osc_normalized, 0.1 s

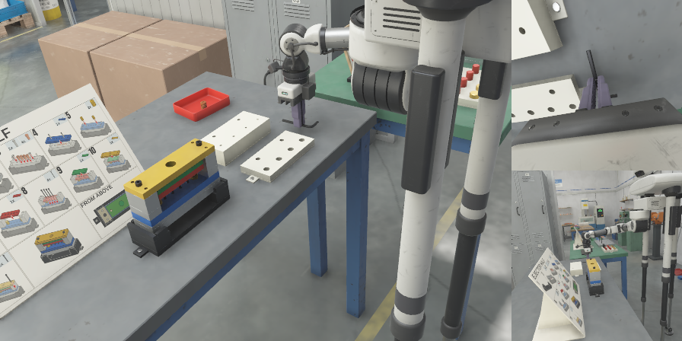R 606 -249 30, 0 0 -100, 3 -100 0, 6. Base. Camera -93 735 698, 55 -62 -56, -79 -61 -10

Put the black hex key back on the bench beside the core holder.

[-0.001, 0.002, -0.008, 0.000, 0.000, 0.000, 1.00, 0.000, 0.000, 0.000]
